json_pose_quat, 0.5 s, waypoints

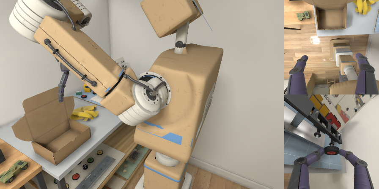R 446 -584 69, 77 -49 -41, 0 -64 77, 37, tips 0 -27 145, 0 27 145. L 365 187 377, 0 0 -100, 0 -100 0, 126, tips 0 75 146, 0 -74 147. Base. Camera -159 603 690, 42 -78 -46, -87 -48 3
{"right": {"position": [0.446, -0.584, 0.069], "rotation": [0.383, 0.821, 0.181, 0.384], "gripper": 0.037, "thumb": [0.000, -0.027, 0.145], "index": [0.000, 0.027, 0.145]}, "left": {"position": [0.365, 0.187, 0.377], "rotation": [0.000, -1.000, 0.000, 0.001], "gripper": 0.126, "thumb": [0.000, 0.075, 0.146], "index": [0.000, -0.074, 0.147]}, "base": [0.000, 0.000, 0.000]}

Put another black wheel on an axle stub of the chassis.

{"right": {"position": [0.454, -0.583, 0.069], "gripper": 0.022, "thumb": [0.000, -0.012, 0.141], "index": [0.000, 0.005, 0.138]}, "left": {"position": [0.364, 0.187, 0.377], "rotation": [0.000, -1.000, 0.000, 0.000]}}
